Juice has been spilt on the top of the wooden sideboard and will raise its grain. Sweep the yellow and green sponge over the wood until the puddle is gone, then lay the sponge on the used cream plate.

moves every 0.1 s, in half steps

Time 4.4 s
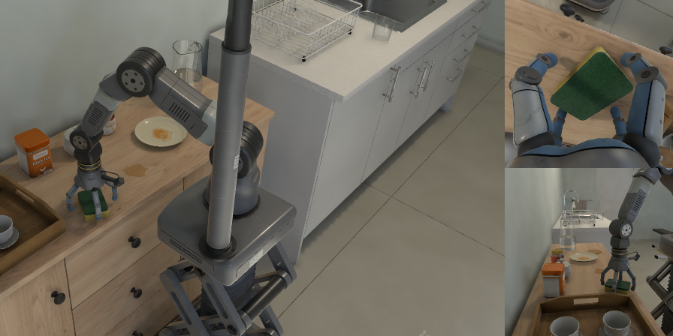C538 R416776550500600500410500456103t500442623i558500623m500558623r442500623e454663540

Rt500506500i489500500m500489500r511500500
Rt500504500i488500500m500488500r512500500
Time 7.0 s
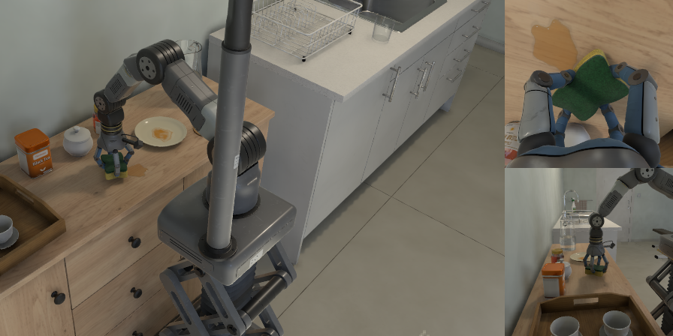C538 R423773589500600500408500461042t500468623i539500623m500524622r461500623e462667560

hold
Rt500506498
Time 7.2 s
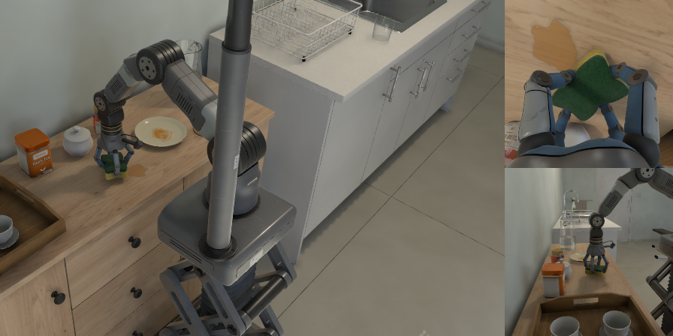C538 R423773589500600500408500461041t500468623i539500623m500523622r461500623e462667560

hold
R500498498
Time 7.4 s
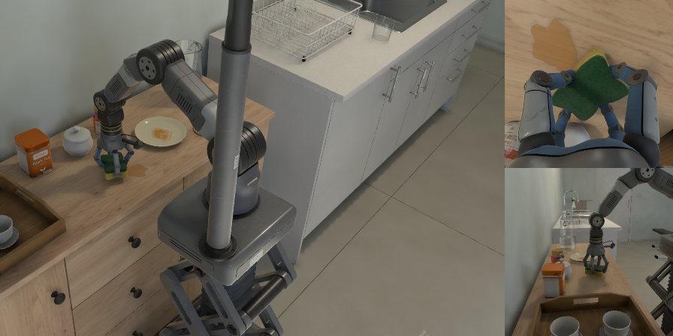C538 R423773589500600500408500461041t500469622i539500623m500523622r461500623e462667560

hold
Rt500506499
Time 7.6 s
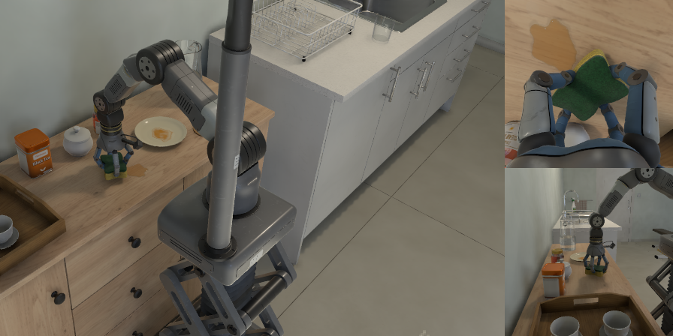C538 R423773589500600500408500461041t500469622i539500623m500523622r461500623e462667560

hold
hold
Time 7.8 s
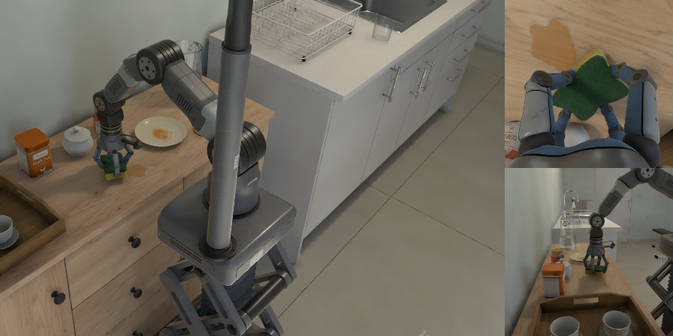C538 R423773589500600500408500461041t500469623i539500623m500523622r461500623e462667560

R506516499500502500500i489500498r511500498
R512530503m500490497
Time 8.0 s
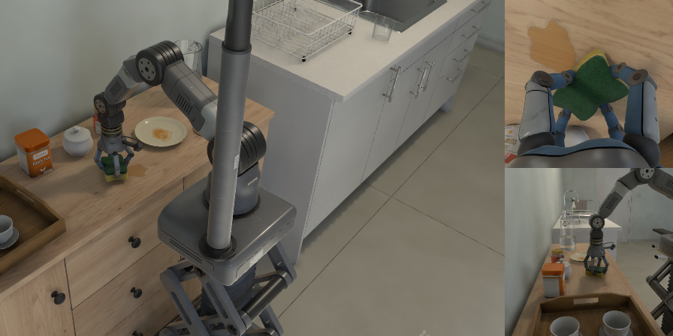C538 R423776588500600500408500461040t500469623i538500623m500523622r461500623e461668560

R522522509t500506498
R536506515
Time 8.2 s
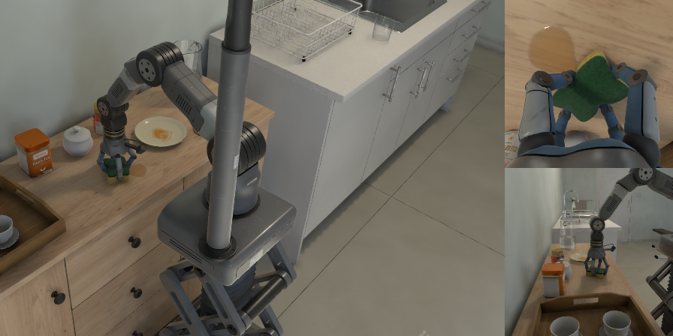C538 R425777590500600500408500462040t500470622i538500622m500523622r462500622e462670562

R549500518
R557500522
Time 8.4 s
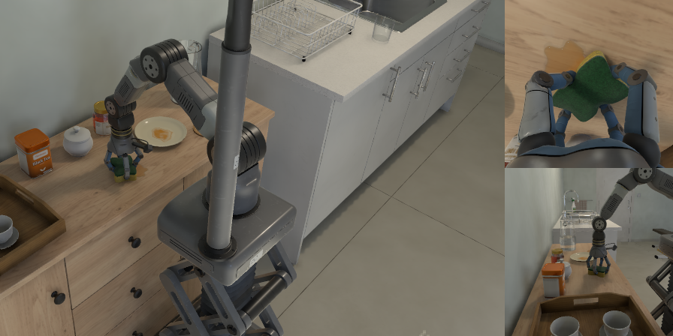C538 R431777592500600500408500462039t500470622i538500622m500523622r462500622e464668563

R558500524
R560500524
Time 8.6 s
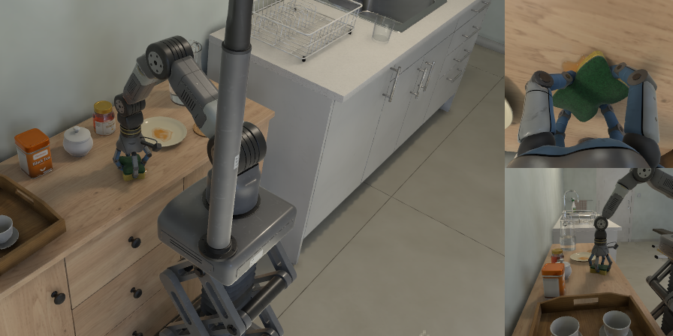C538 R437777594500600500408500462039t500470622i538500622m500523622r462500622e467667565

R560500522
R559500522
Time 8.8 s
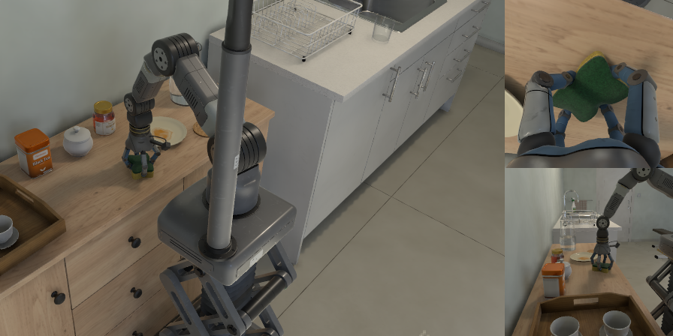C538 R443777597500600500408500462039t500471622i538500622m500523622r462500622e470665567

R557500522
R549496520
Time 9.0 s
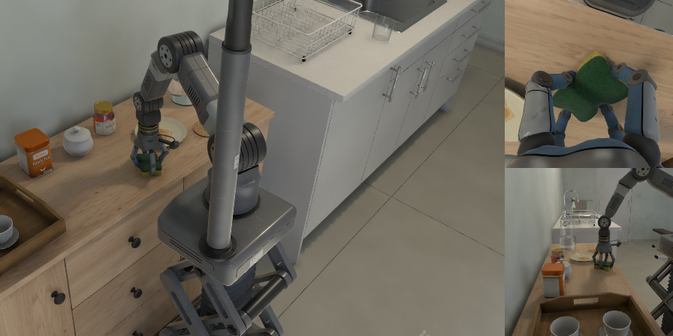C538 R448777599500600500408500462039t500470622i538500622m500523622r462500622e473664569

R536478515
R522456509
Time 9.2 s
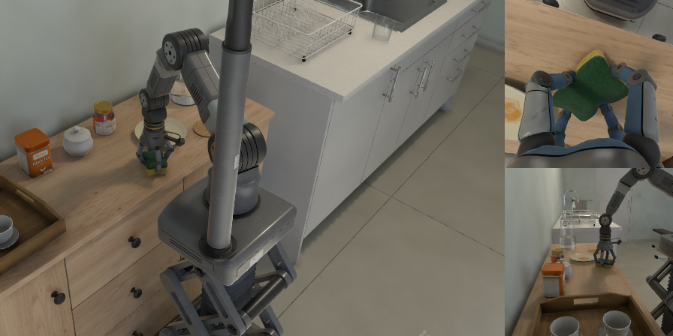C538 R452774601500600500408500462039t500470622i538500623m500523623r462500622e475663570

R517440516
R515436532
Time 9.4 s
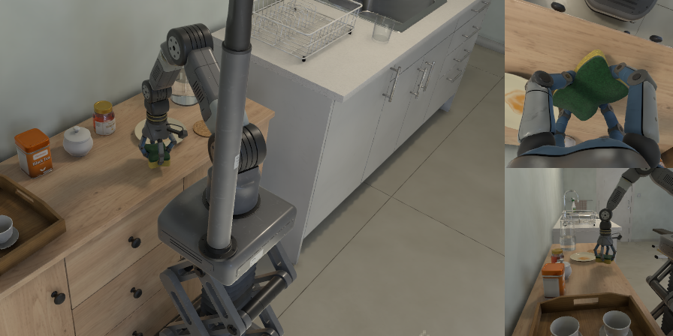C538 R453768603500600500408500462039t500470622i538500623m500523623r462500622e478659568

R509452560
R504472581
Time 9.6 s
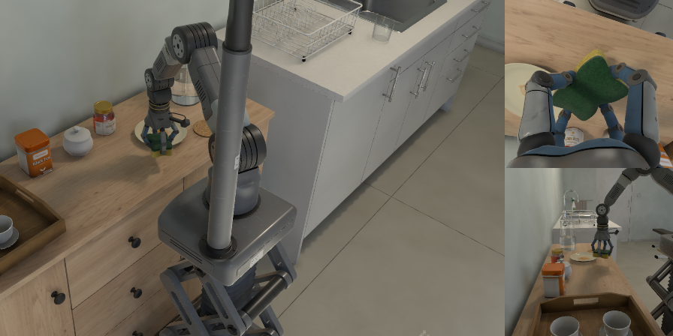C538 R454763610500600500408500461039t500470622i538500623m500523623r462500622e480658569

R498488594
R496496596
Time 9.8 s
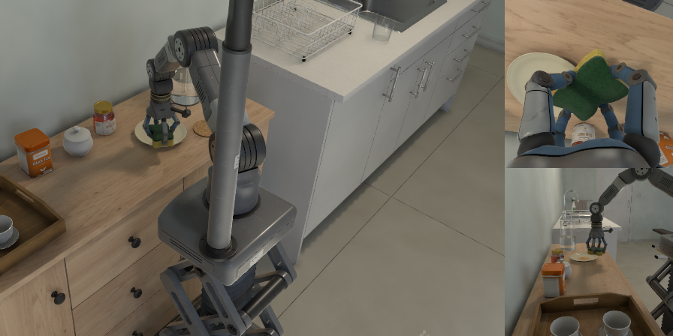C538 R453763621500600499408500461039t500470622i538500623m500523623r462500622e481662573

R494498595
R494498593
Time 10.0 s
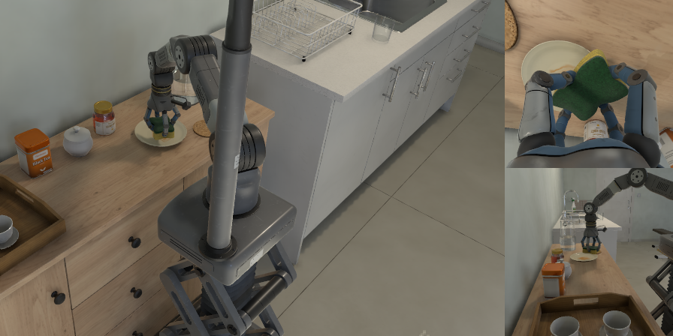C538 R452763631500600499408500461039t500470622i538500623m500523623r462500622e481670578

R496498579
R496498559
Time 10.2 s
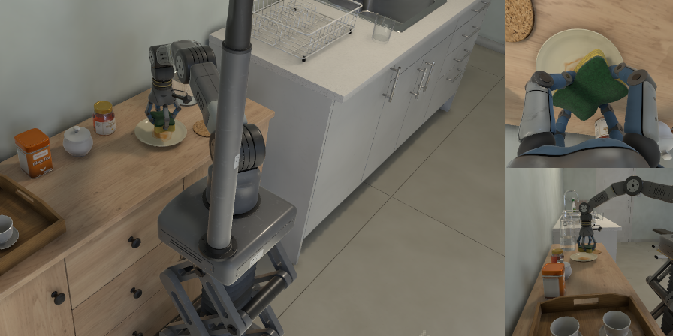C538 R452763639500600499408500461039t500470622i538500623m500523623r462500622e481679582

R499496533
hold
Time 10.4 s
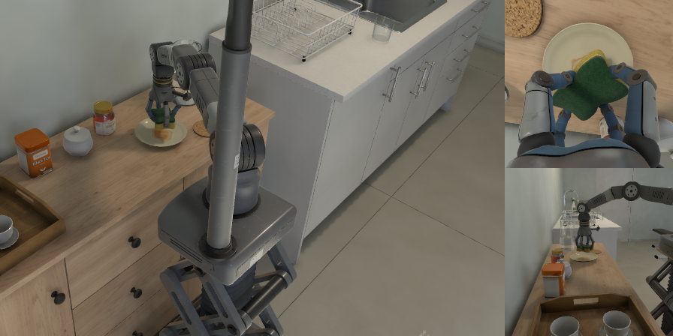C538 R452763642500600499408500461039t500470622i538500623m500523623r462500622e481685584

hold
hold
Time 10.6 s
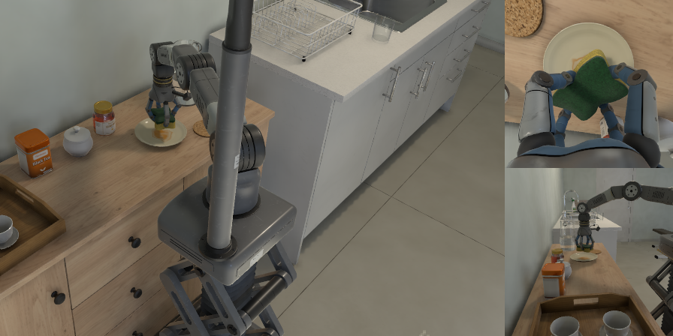C538 R452763642500600500408500461039t500470622i538500623m500523623r462500622e481685584

hold
R498530500
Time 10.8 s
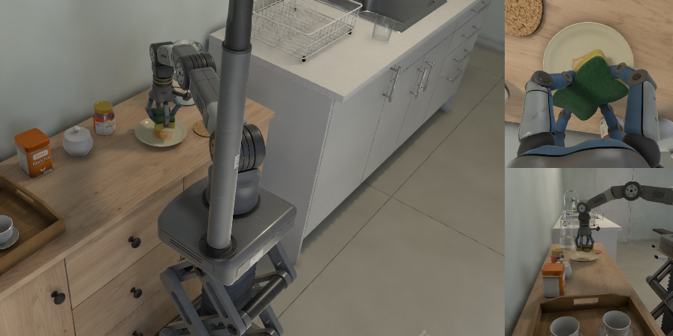C538 R452763642500600500408500461039t500470622i538500623m500523623r462500622e481685584

R496558501
R496558501
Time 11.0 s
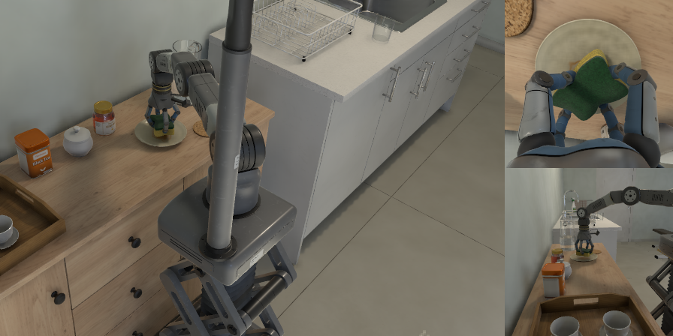C538 R451771642500600500408500461039t500470622i538500623m500523623r462500622e481690584

R498540500
R500520500
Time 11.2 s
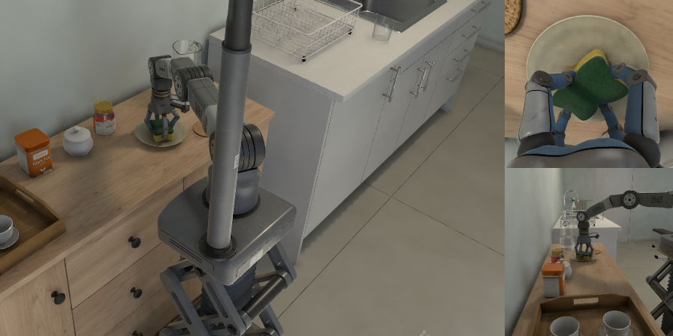C538 R451775642500600500408500461039t500470622i538500623m500523623r462500622e480695585

hold
R502498499
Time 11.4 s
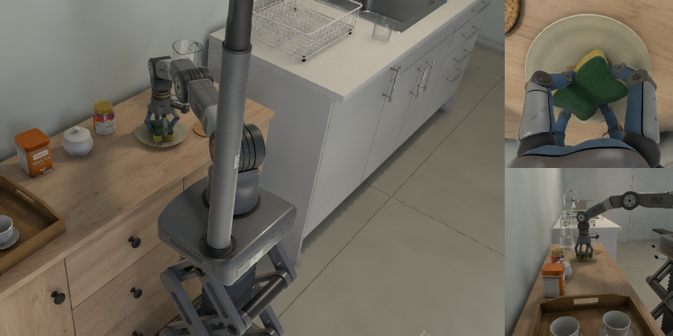C538 R451775642500600500408500461039t500470622i538500623m500523623r462500622e480696585

hold
hold
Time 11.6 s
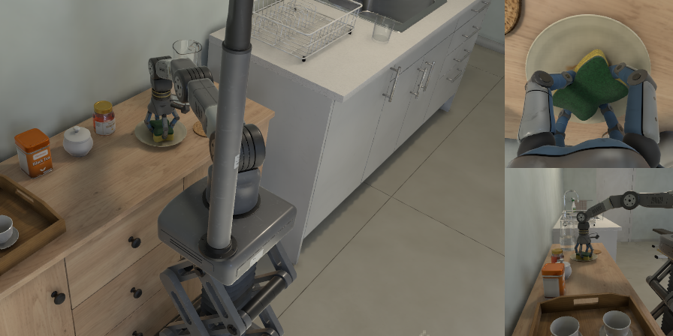C538 R451775642500600500408500461039t500470622i538500623m500523623r462500622e480696585

Rt500505499m500491497
Rt500497501i497500500m500502500r503500500
